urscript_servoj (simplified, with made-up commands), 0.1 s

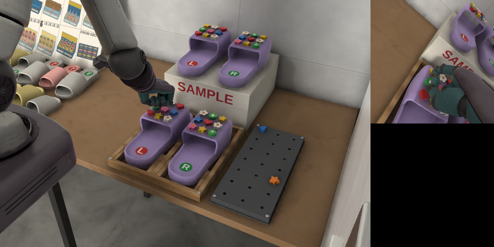R joints -4 42 -20 128 -36 -31 31, 456 -57 81, -2 1 -100, 100 0 -2, 0, tips 33 78 94, 30 117 118, 6 40 64, -10 38 58, -22 38 54. Torso joints 748. Base. Camera -232 -516 656, 71 37 -59, 46 -89 0
servoj([-0.0652, 0.7348, -0.3450, 2.2403, -0.6286, -0.5396, 0.5391])
rq_move(255)
set_thumb([0.033, 0.078, 0.094])
set_index([0.030, 0.117, 0.118])
set_middle([0.006, 0.040, 0.064])
set_ring([-0.010, 0.038, 0.058])
set_little([-0.022, 0.038, 0.054])
set_torso([0.748])
set_base([0.000, 0.000, 0.0000])

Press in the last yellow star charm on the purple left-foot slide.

servoj([-0.0584, 0.7236, -0.3235, 2.2165, -0.6623, -0.4686, 0.5712])
set_thumb([0.032, 0.078, 0.094])
set_index([0.028, 0.107, 0.122])
set_middle([0.006, 0.039, 0.064])
set_little([-0.022, 0.038, 0.055])
set_base([0.000, 0.000, 0.0003])
